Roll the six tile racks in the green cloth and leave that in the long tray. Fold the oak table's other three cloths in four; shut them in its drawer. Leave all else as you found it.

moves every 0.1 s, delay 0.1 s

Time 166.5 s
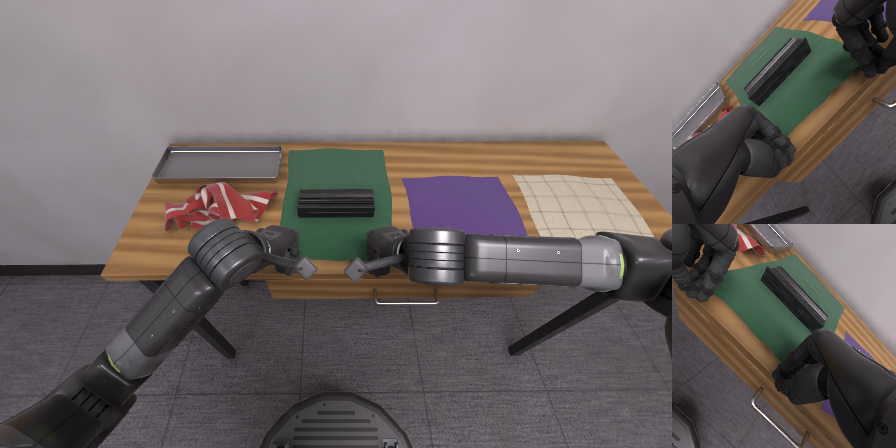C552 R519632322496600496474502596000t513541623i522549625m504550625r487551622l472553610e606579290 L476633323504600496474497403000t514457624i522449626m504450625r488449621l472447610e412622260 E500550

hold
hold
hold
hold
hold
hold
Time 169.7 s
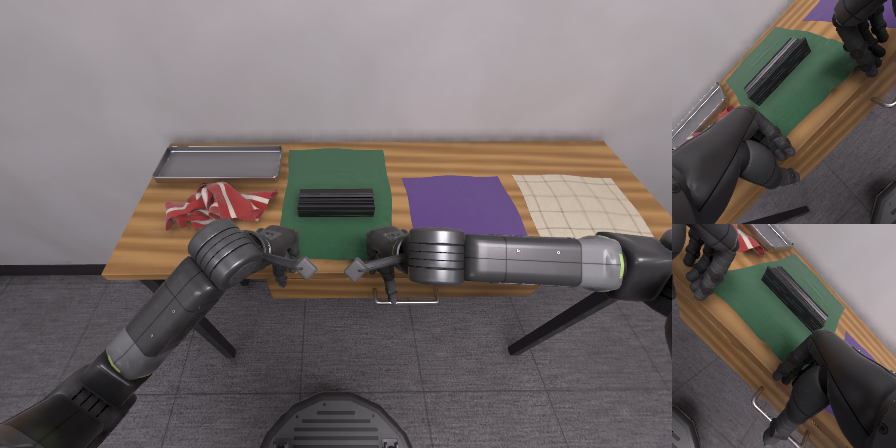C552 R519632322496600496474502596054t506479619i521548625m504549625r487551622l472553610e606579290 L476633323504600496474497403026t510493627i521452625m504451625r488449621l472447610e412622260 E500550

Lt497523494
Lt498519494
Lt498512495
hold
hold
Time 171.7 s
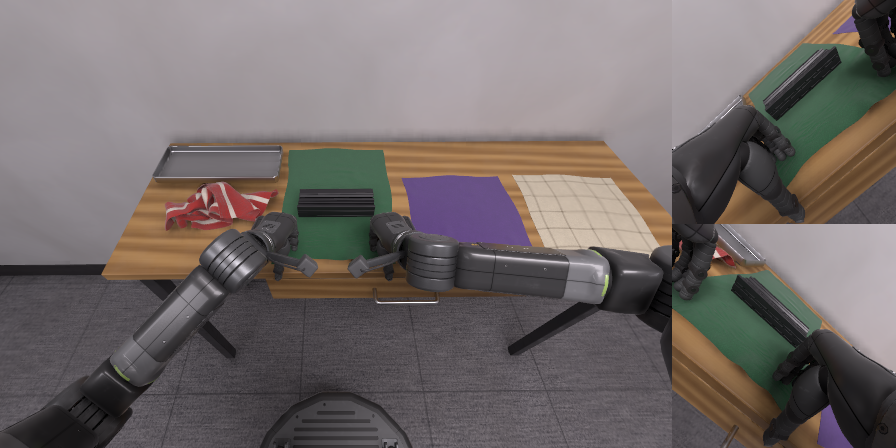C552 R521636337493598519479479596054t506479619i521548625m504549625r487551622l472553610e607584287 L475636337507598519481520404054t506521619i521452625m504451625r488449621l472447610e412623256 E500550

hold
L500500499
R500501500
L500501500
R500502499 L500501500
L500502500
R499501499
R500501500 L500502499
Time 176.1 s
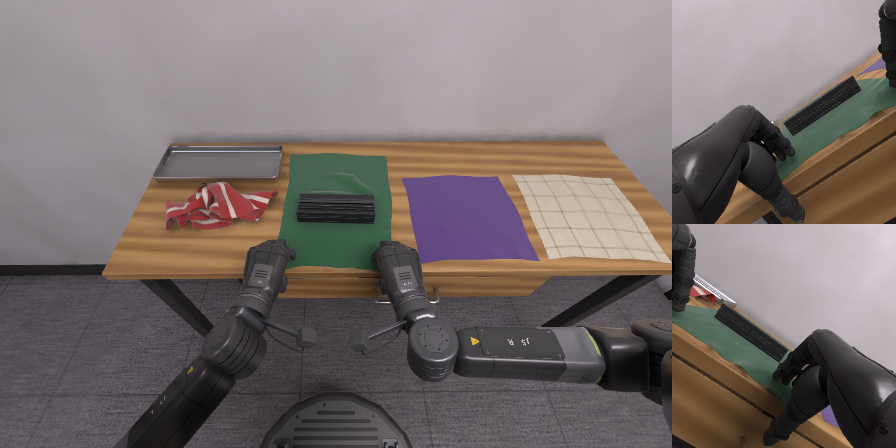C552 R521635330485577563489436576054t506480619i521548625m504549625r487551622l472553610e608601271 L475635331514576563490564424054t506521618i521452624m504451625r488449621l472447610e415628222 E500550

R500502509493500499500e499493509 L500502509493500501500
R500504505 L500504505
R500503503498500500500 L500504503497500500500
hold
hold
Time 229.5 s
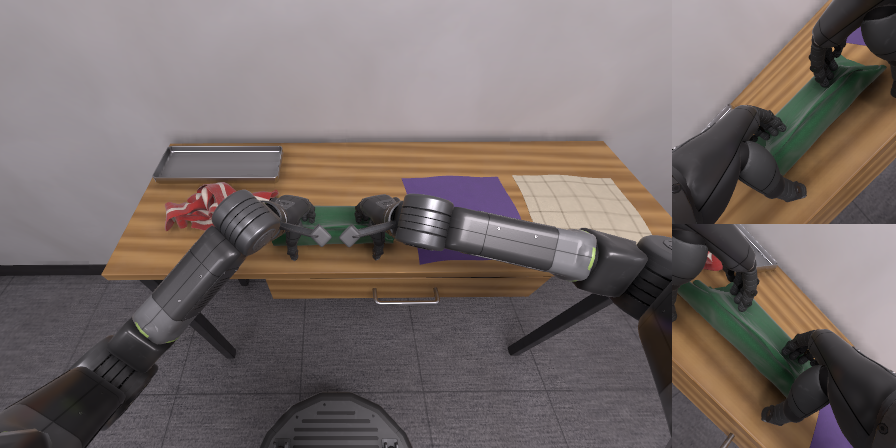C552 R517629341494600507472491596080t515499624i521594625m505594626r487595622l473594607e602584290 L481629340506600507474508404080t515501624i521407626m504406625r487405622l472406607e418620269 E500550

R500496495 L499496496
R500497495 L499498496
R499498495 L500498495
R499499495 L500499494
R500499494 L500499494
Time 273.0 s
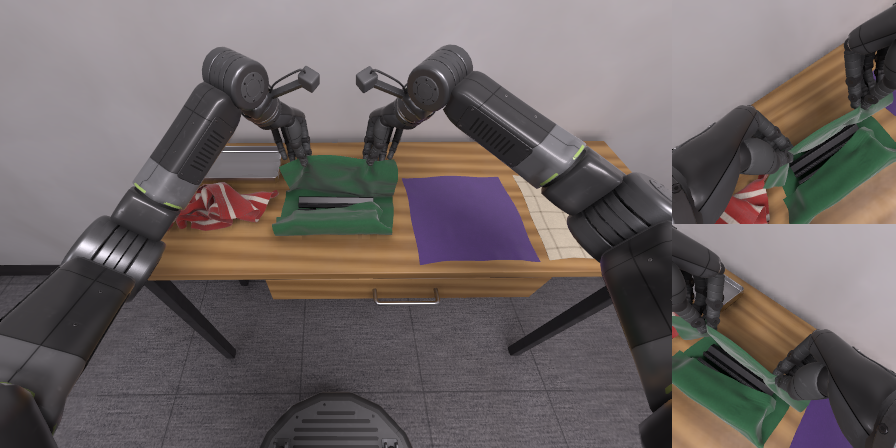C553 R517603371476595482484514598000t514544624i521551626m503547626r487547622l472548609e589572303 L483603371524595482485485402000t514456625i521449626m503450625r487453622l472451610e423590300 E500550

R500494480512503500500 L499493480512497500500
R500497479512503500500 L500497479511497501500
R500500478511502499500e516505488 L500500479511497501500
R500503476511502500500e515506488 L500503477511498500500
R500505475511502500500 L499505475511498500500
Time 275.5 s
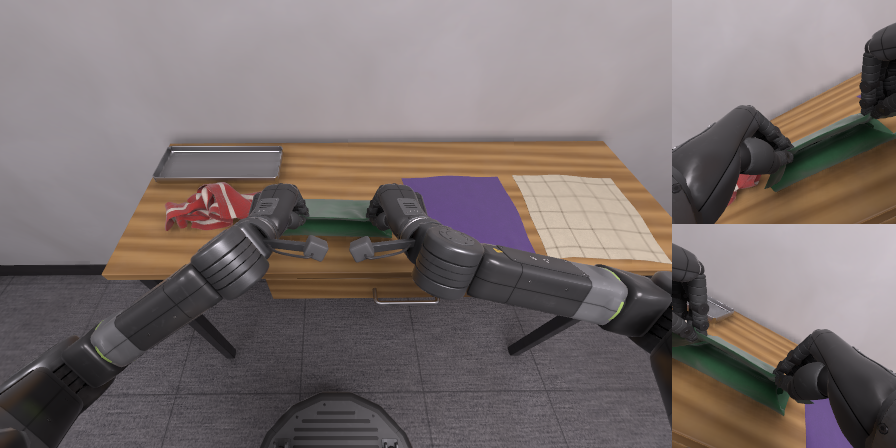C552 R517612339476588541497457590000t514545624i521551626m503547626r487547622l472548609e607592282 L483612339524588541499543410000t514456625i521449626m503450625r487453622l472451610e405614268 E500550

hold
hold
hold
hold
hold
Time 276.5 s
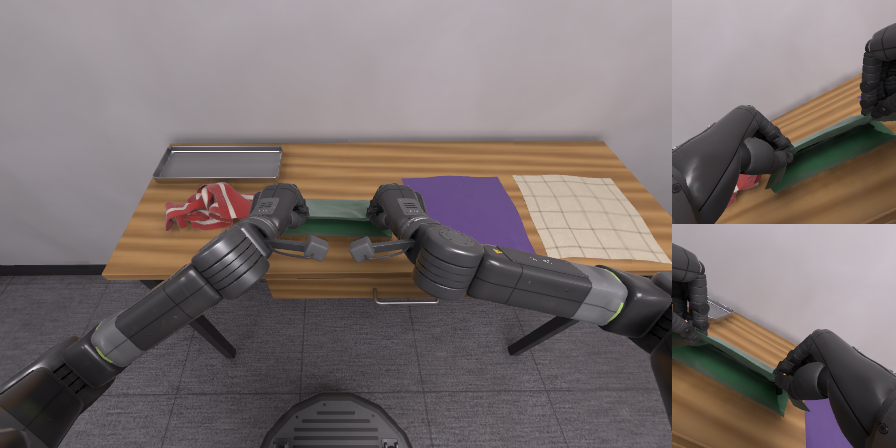C552 R517612339476588542497457590000t514545624i521551626m503547626r487547622l472548609e607592281 L483612339524588542499543410000t514456625i521449626m503450625r487453622l472451610e405615268 E500550

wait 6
R500501496501501500500e502499500 L499501496501499500500
R500502491503501501500 L499503491503499500500
R500505486505501501500 L500506486505498499500
R500507483506501501500 L500507484507498499500
R500509484506501501500 L500510485506499499500
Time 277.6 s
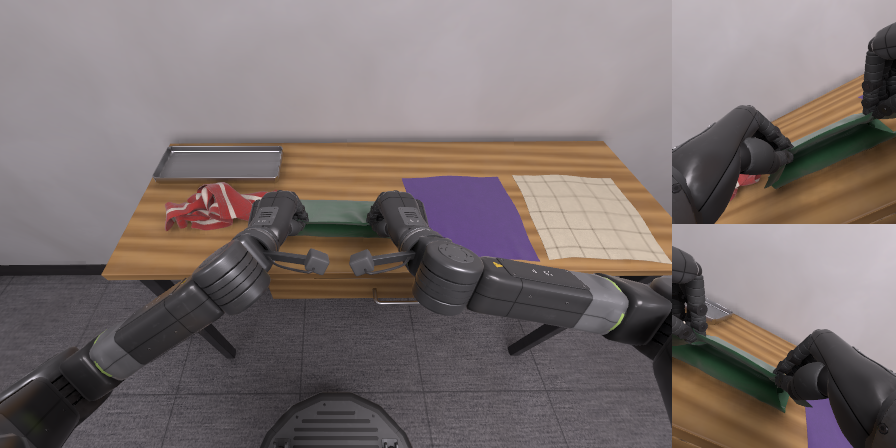C552 R517614335476585547499452588000t514545624i521551626m503547626r487547622l472548609e608594279 L483614335524585547501548412000t514456625i521449626m503450625r487453622l472451610e405617262 E500550

R500511488504501501500 L500511489504499500500
R500513493502501500500 L500513494
R500514497 L500514498501500500500
R499515499 L499515500
R499516500 L499516500e496500493
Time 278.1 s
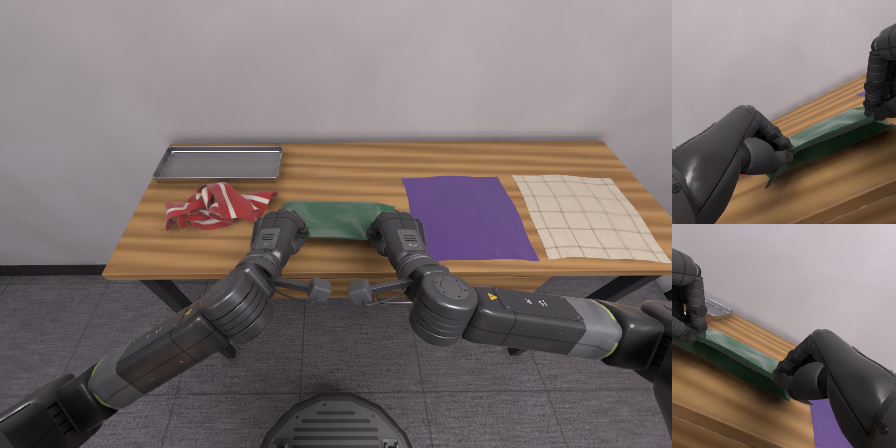C552 R518620332476583550500448586000t514545624i521551626m503547626r487547622l472548609e607598275 L483620333524583551501552414000t514456625i521449626m503450625r487453622l472451610e403619255 E500550

R500516501 L499517500e497500494
R500517501 L500517501499500500500
R500516503498499500500 L500516503497500500500
R500515504496499500500e500498502 L500514505496501500500
R501512506495499499500 L500512505495501500500
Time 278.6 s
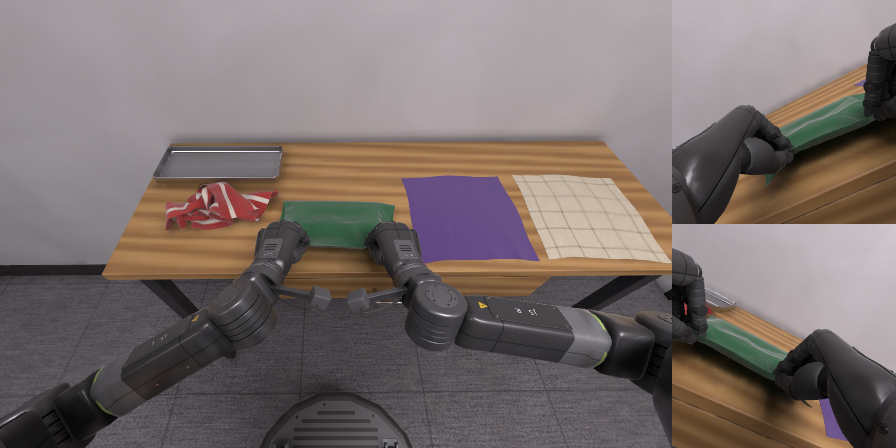C552 R517628333476584548500451587000t514545624i521551626m503547626r487547622l472548609e607600273 L483628333524585548501549413000t514456625i521449626m503450625r487453622l472451610e403619254 E500550

R500508505496499499500 L500509504496501501500
R500504503
R500501501499500500500 L500501501
hold
hold
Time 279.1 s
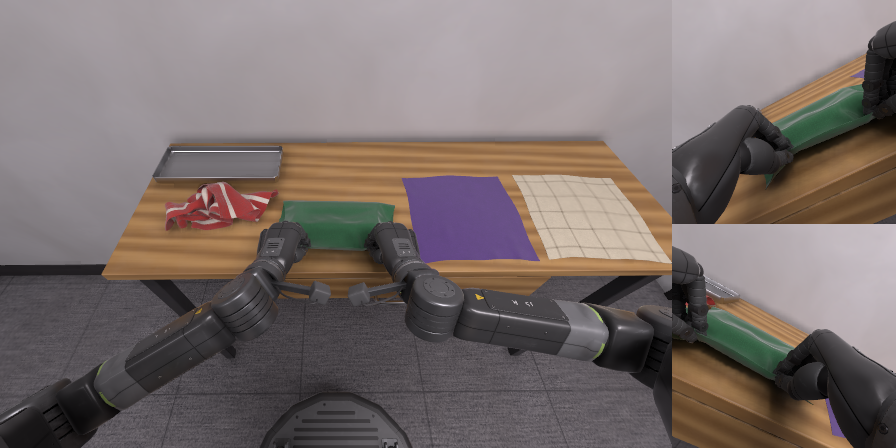C552 R518631334476586544499454589000t514545624i521551626m503547626r487547622l472548609e607599274 L483631334523586545500546411000t514456625i521449626m503450625r487453622l472451610e403619255 E500550

hold
hold
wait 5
R500499499t503518492i499490496m501499498r499507502l498506502 L499499499t503480491i499510496m501501499r499493502l498494501
Rt501487503i501517503m499525504r498529505l494525503 Lt501512502i501482503m500476504r497471505l494476503
R499498499499499500500t501453502i500542502m499547502r499549502l498546497 L500498499499500500500t501546501i500456501m500451502r497450502l498457498
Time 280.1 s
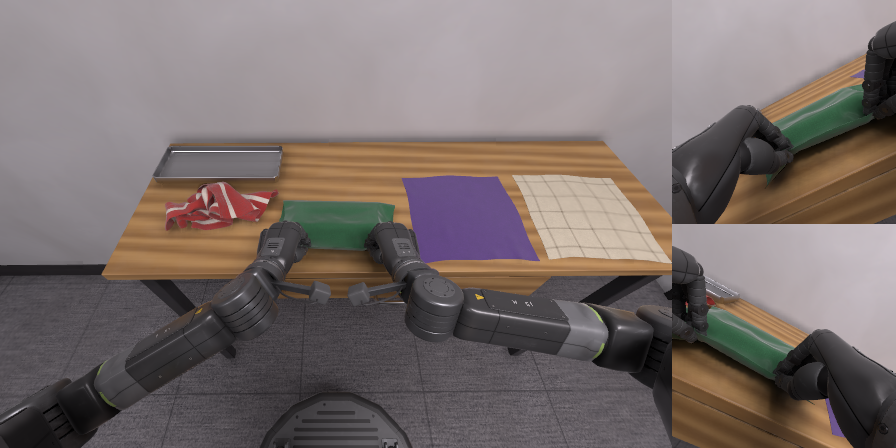C552 R518631334476586544499454589000t514545624i522552626m503548626r487548622l471550610e607599274 L483631334523586545500546411000t514456625i521449626m504450625r487452622l472450610e403619255 E500550

R499496499t501443500i500546499m500547500r501548498l503542493 L500496499498501500500t502556499i499452499m500450499r500451497l501459494
R499494500498499500500t501457496i498534496m502529497l504526492 L500494500498501500500t501543496i499464495r502470495l505472492
R499492500497499500500t500481496i499517495m502517496r502514496l504510496 L499492501497501500500r503487496l503486493
R499487502495500500500r501505498l501508496 L499488502495500500500t500506498l502493496
R498483504493500499500i500504499 L498483503494500500500
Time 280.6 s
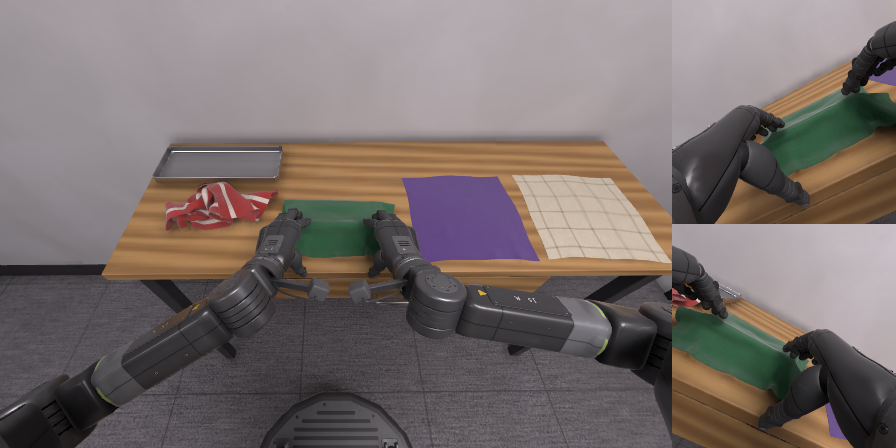C552 R517628334475588541497457590096t515488623i521603625m504603626r487606622l472600605e608597276 L483628334524588541499543410096t515512623i521398625m504395625r487394622l472400605e403618257 E500550

R498481507492500499500 L498481505492500501500
R498482508491499499500 L498482507491501501500
R499485512490499499500 L499485511490501501500e504488528
R500488517490499498500 L499488516490501501500
R500490523489498498500e495480519 L500489522489501501500
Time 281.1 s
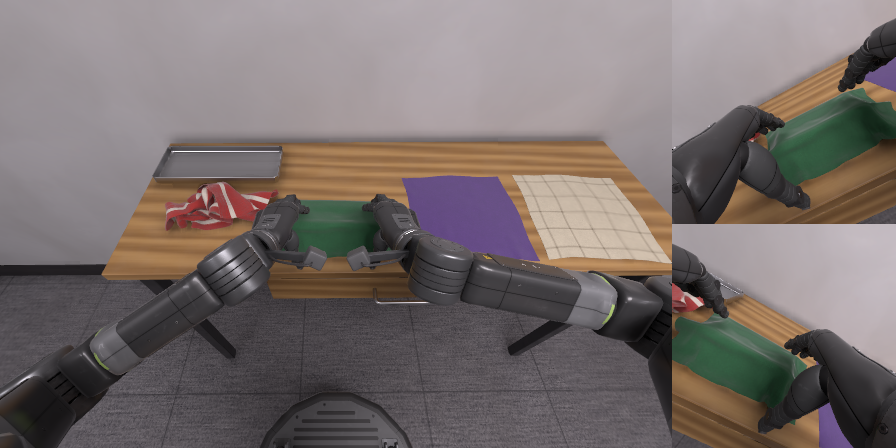C552 R517621337477593528496470595096t515488623i521606624m504606625r488607622l472604602e606591283 L482621337523593528498530405096t515513623i521398625m504394625r487393621l472397603e404613269 E500550

R500491526488498499500e494479520 L500491526488502501500
R499493527488498499500 L500493528488502501500
R499497526488499499500 L500498527488501501500
R499502526489499499500 L500501526489501501500
R500505524490499500500 L500505524490501501500
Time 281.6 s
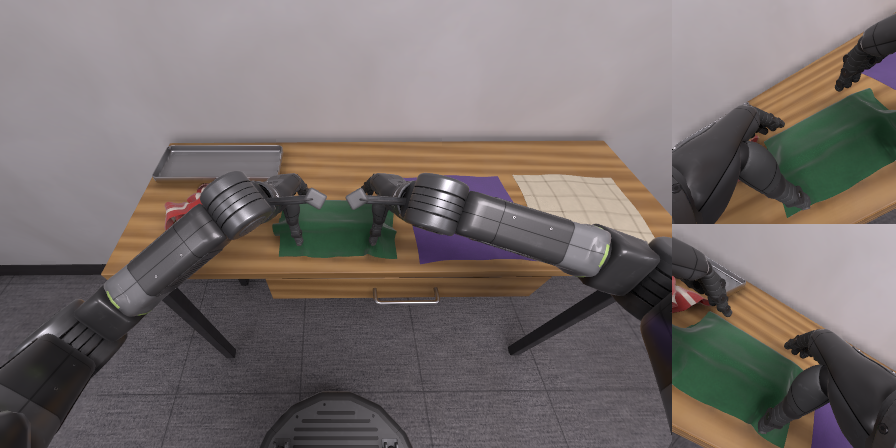C553 R516618349478597508493490599096t515488623i521606624m504606625r488607622l472604602e602583292 L482619349522597509495510401096t515513623i521398625m504394625r487393621l472397603e410607282 E500550

R500507520492500500500 L499507520492501501500
R500506514495500500500 L499506514495500500500
R500504507 L500504507498500500500
R500501502
R500499499500500499500 L500499499500500500500
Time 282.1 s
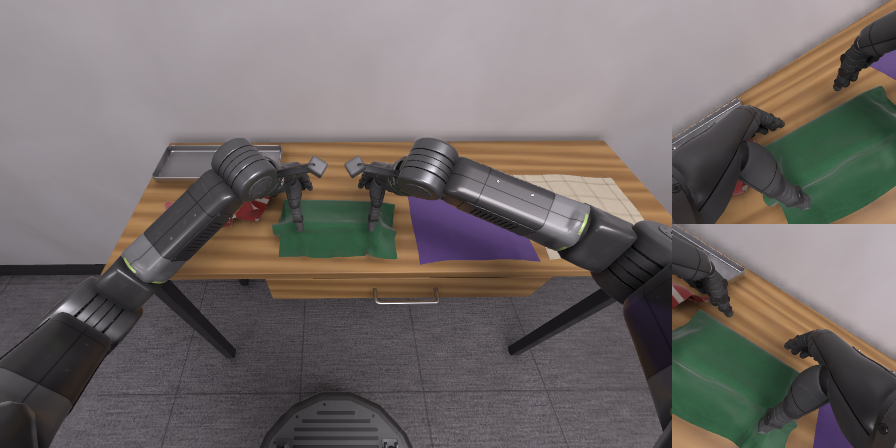C553 R516621356478598498492500600096t515488623i521606624m504606625r488607622l472604602e598583294 L482622356521598498494500400096t515513623i521398625m504394625r487393621l472397603e413605285 E500550

R500499499
hold
hold
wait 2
R500499498
hold
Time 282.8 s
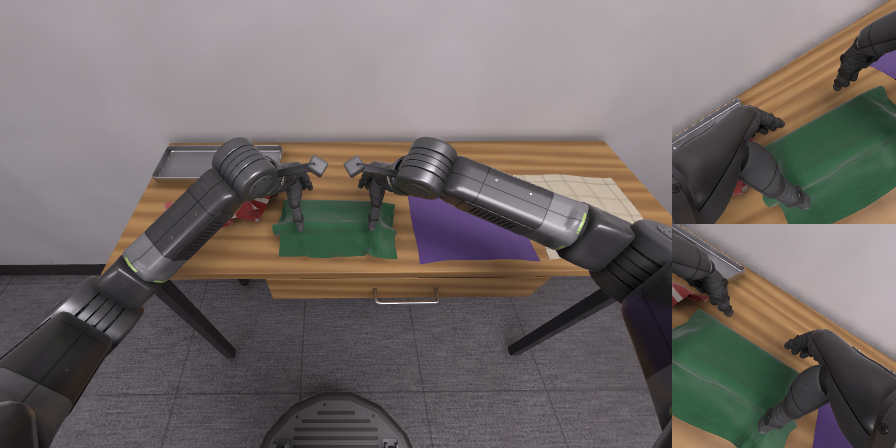C553 R516622356479598498492500600096t515488623i521606624m504606625r488607622l472604602e598583294 L482622356521598498494500400096t515513623i521398625m504394625r487393621l472397603e413605286 E500550

hold
hold
hold
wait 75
R500501498502501500500 L500501499502500500500
R500504497504501501500 L500503499504499500500
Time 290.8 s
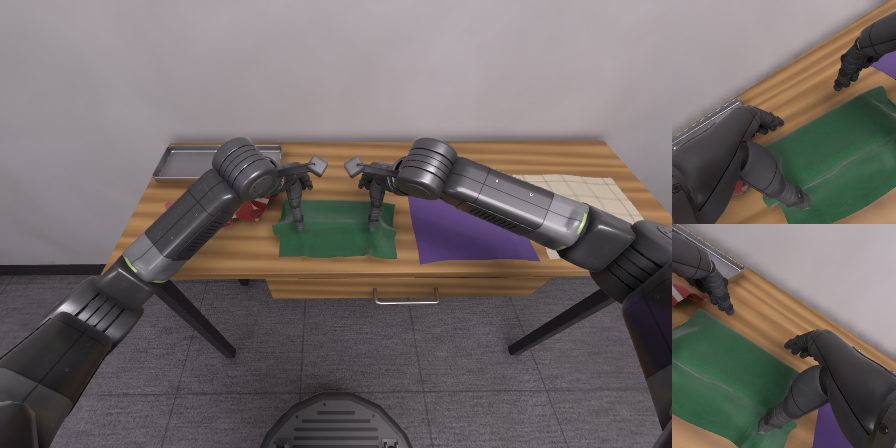C553 R516622356479598498492500600096t515488623i521606624m504606625r488607622l472604602e598583294 L482622356521598498494500400096t515513623i521396625m504394625r487393621l472397603e413605285 E500550

R499506497505501501500 L500506498506499500500
R500505497506501500500 L500506497506499500500
R499505497506501500500 L501506497506499500500
R499505497506501500500 L501505497506499500500
R499506497505501501500 L501505498505499500500
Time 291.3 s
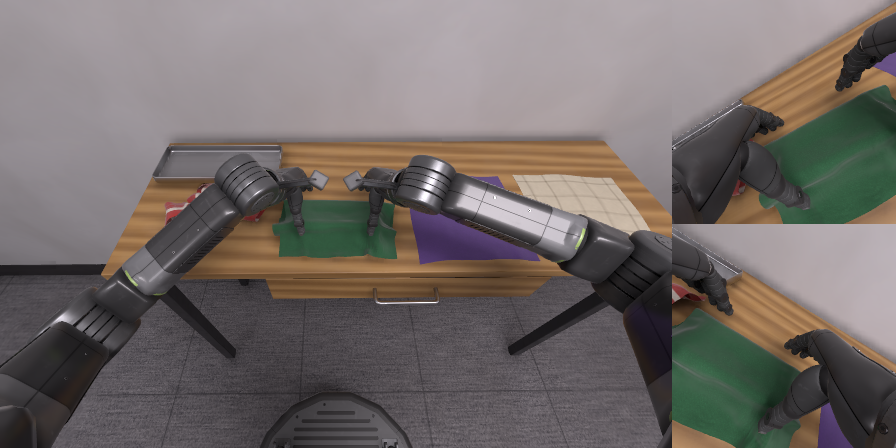C552 R516624355479597507494491599096t515488623i521606624m504606625r488607622l472604602e599586292 L482625356521597508496509400096t515513623i521396625m504394625r487393621l472397603e412608281 E500550

R500506497504501501500 L500506498505499500500
R500506497504501500500 L500505498504499499500
R500506498504501500500e501503497 L500506498504499499500
R499505498503501500500 L500505499
R500505499 L500506499
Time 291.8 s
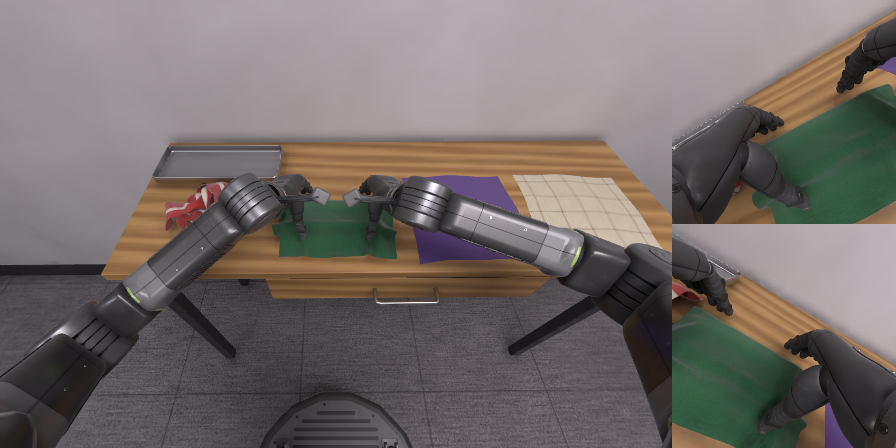C552 R516628355478596514496484599096t515488623i521606624m504606625r488607622l472604602e600589290 L482628355522596515497516401096t515513623i521396625m504394625r487393621l472397603e411611278 E500550

R500505499 L500506499501500500500
R500506499 L500505499
R500505499 L500505499
R500505500 L500505500
R500505501 L500506500
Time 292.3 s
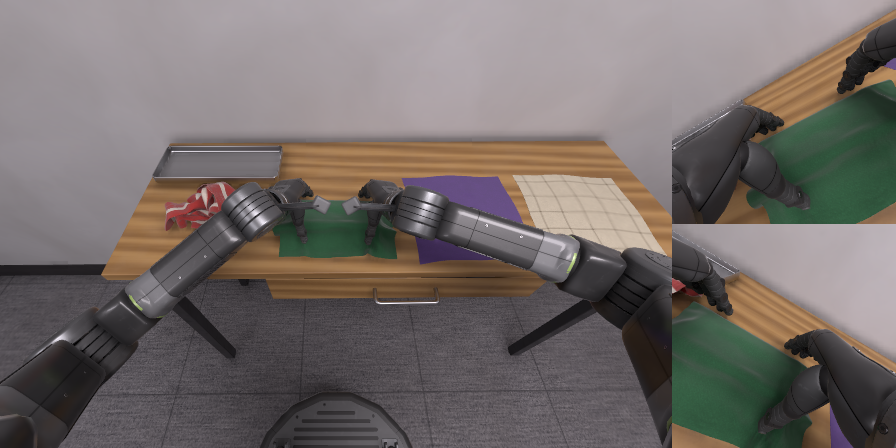C552 R516631355478596515496484599096t515488623i521606624m504606625r488607622l472604602e600590289 L482631356522596516497517402096t515513623i521396625m504394625r487393621l472397603e411612276 E500550

R499505501 L500505501499500500500
R499504502498499500500 L500504503498500501500
R500503504495499500500 L500502505495501501500
R500501506493499500500 L500501506493502501500
R500501505493499499500 L499501505493502500500e501491511
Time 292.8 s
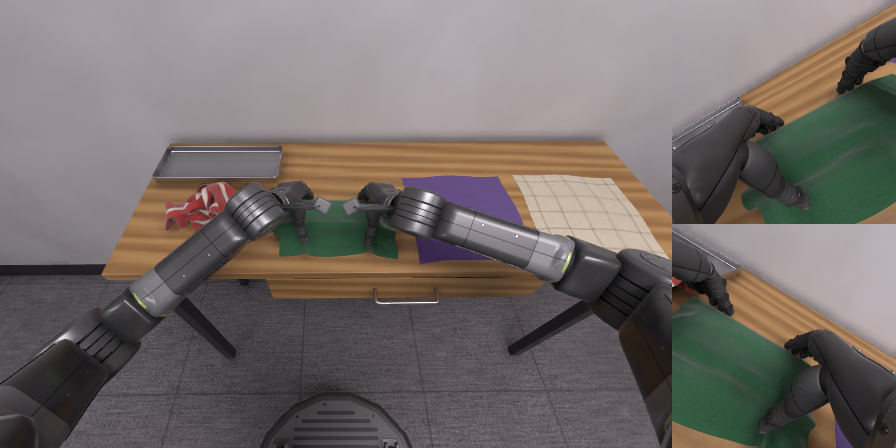C552 R516634356478597511495488599096t515488623i521606624m504606625r488607622l472604602e598590290 L482634357521597512496513401096t515513623i521396625m504394625r487393621l472397603e412611279 E500550

R500501503494498499500 L500502503494501500500
R500502501495499499500 L500502501495501500500
R500501500497499500500 L500502500
R500501499 L499500499498500500500
L499500499499500500500
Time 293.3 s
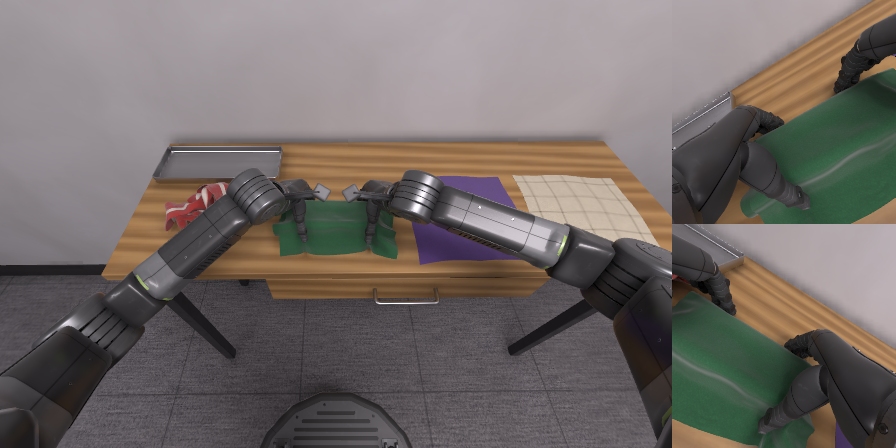C552 R516635357479598502493496600096t515488623i521606624m504606625r488607622l472604602e597588292 L482635358521598503494504400096t515513623i521396625m504394625r487393621l472397603e413609281 E500550

L500499499
hold
hold
hold
hold
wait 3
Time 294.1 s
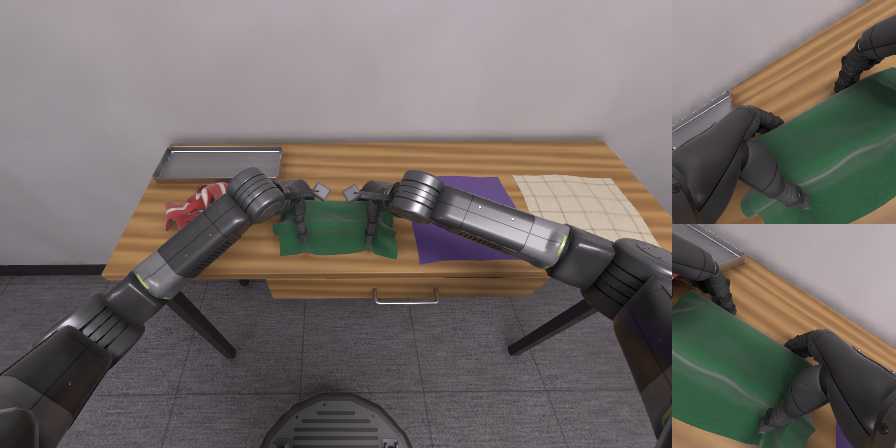C552 R516635357479598502493497600096t515488623i521606624m504606625r488607622l472604602e597588292 L482635358521598502494503400096t515513623i521396625m504394625r487393621l472397603e413609281 E500550

Ri500499500m500499500r500499500 Lt500497501i500501500r500501500l500501501
R500499500t500505501i500495501m500495500r500495500l500497502 L500499500t500489502i500505501m500505500r500506500l500504502
Ri500492501m500494500
Rt500506501i500492501m500494500r500495500 L500499501m500505500r500506500
R499498501t500507500i500494500m500494500r500495500l500497502 Lt500495500i500498499m500505500r500506500
Rt500506500i500495500m500495500r500495500l500496502 L500498501m500505500r500506500
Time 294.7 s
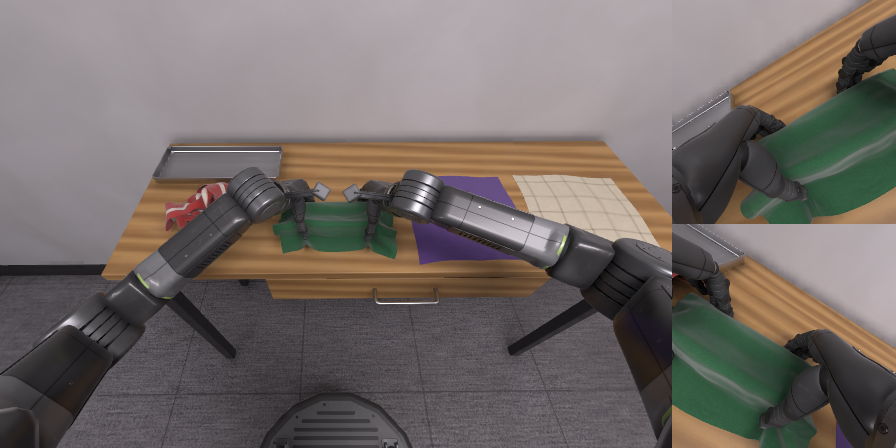C552 R516635358479598502493496600089t515494624i521597625m504599625r488601622l472601604e597588292 L482635359521598502494503400087t515503624i521404627m504400625r487400621l472401605e413609282 E500550

R500498501t500506500i500495500m500495500r500495500 Lt500495500i500495498m500505500r500506500l500496498
Rt500507500i500494500m500495500r500495500 L500498501t500494500i500493498m500505500r500506500
R500499501t500508500i500494500m500495500r500495500l500498501 Lt500494500m500505500r500506500
R500499501t500503500i500498500m500495500r500495500 L500499501t500498500m500505500r500506501
Rm500499501r500495500l501497501 Lm500505500r500506501l500499499
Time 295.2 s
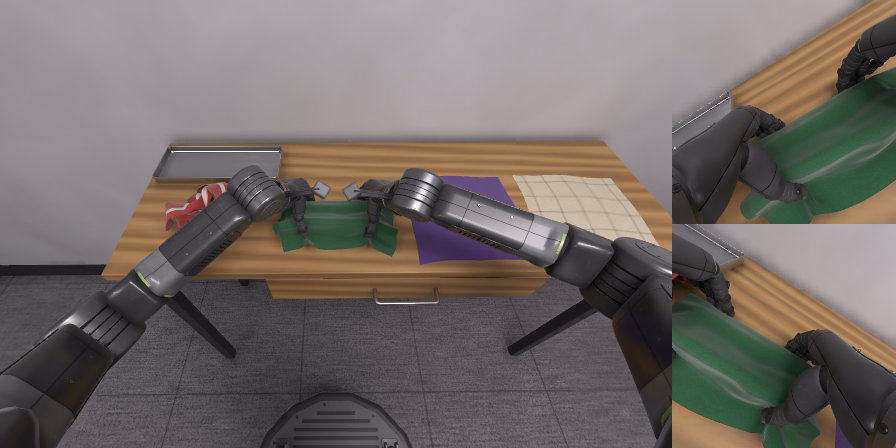C552 R516635358479598502493496600082t516498624i521595625m504595625r488593622l472597606e597588292 L482635359521598502494503400085t515502624i521399626m504405625r487406621l472397603e413609282 E500550

R500499500t499510501i500494501m500498500r500494500l501493503
Rt499513501i500492501m500497500r500495500 Lm500505500
Rt500514501 Lr501500500l500499500
Rt500516501i500492501m500497500 Lm500505500
Rt500517501i500491501m500497500
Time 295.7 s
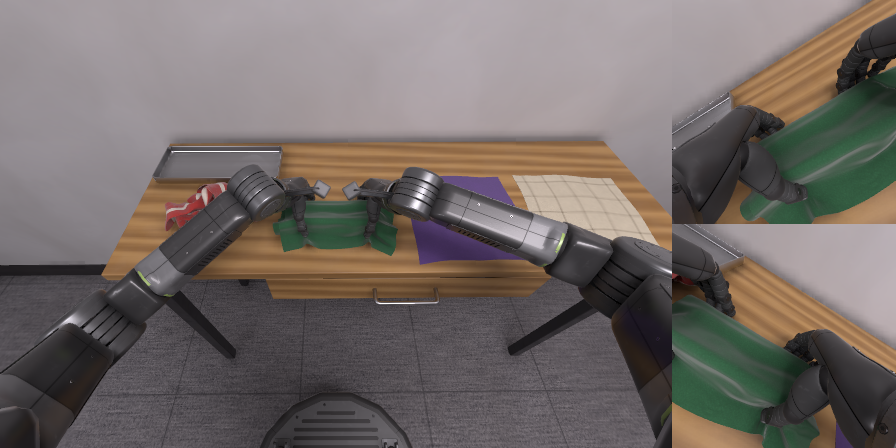C552 R516635359479598502493496600081t516498624i521594625m504594625r487592621l473590609e597588292 L482635359521598502494504400086t515503624i521399626m504407625r487408622l472396602e414609282 E500550

Rt500518501i500490501m500496500 Lt500494501i500499500m500501500
Rt500514500i500491500m500495500r500498500l500498500 Lt500487501i500504501m500501500
Rt500512499i500491500m500493500r500498500l500495500 Lt500481501i500508502m500503500r500502500
Rt500512498i500490499m500492500r500498500l500493500 Lt500482500i500509502m500505500
Rt500512497i500489498m500491499r500497500l500493500 Lt500486499i500508501m500506500r500502500
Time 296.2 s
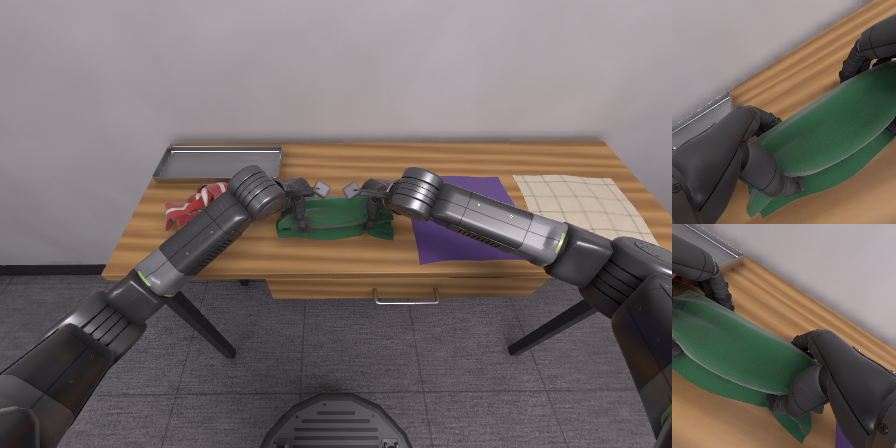C552 R516635359479598502493497600052t516518625i521583626m504587625r488587621l473586609e597588292 L482635359521598502494503400069t515490625i521402627m504411625r488408622l472396602e414609282 E500550

Rt500513497i499487498m500492499l500494500 Lt501489498i500508499m500507499r500502500
Ri499487499r500498500l500495500 Lt501491498i500508499m500508499r500502500
Rt500514498i500486499m500495500r500498500 Lt500491498i500506498m500508499r500502500
Rr500498500 L499499500t500490498i500505499m500509499r500502500
Rr500498500 Lt500489498i500504499m500510499r500502500
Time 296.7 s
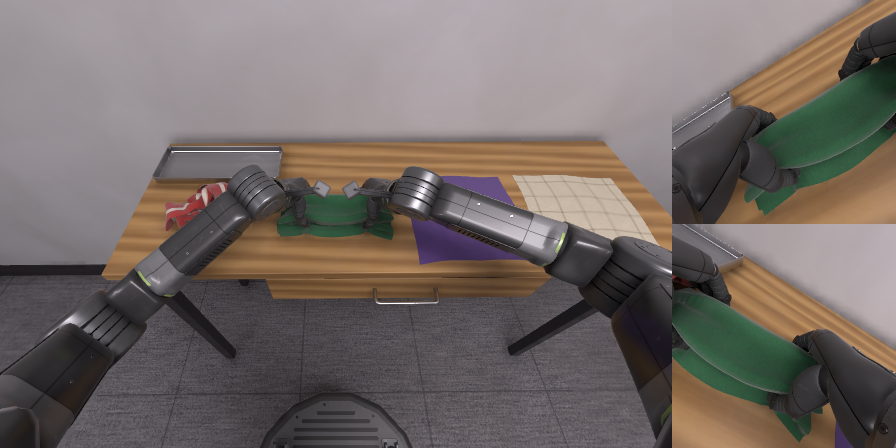C552 R516635359479598502493496600047t516519624i521582625m504581625r488583621l473577609e597588292 L482635359521598502494504400047t516478624i521416626m504416625r488411622l472396602e414609282 E500550

Rt500515497m500495499r500498500l500499500 Lt501488497i500505499m500511499r500502500
Rr500498500 Lt500487497r499502500
Rr500498500 Li500505500m501511499r499502500
Rr500498500 Lt500486497r500502500
Rr500498500 Li500505500r500502500
Rr500498500 Lr500502500
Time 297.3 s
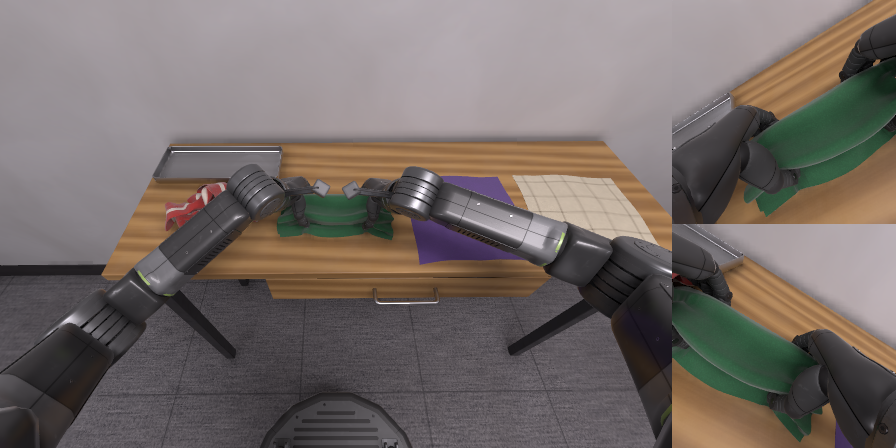C552 R516635359479598502493497600047t516519624i521582625m504580625r488579621l473576609e596588293 L482635360521598502494504400047t516479624i521417626m504417626r487416622l472396602e413608282 E500550

R500499499r500498500 L500500499m500511498r500502500
R500498499r500498500 L500499499r500502500
R500496499r500498500 L500497499r500502500
R500493499500499500500r500498500 L499494499r500502500
R500490499 L499490499500499500500r500502500
R500487500501500500500r500498500 L499487500501499500500t500485497r500502500
R500484501502500500500 L500484501502499500500i500505500m500511498r500502500
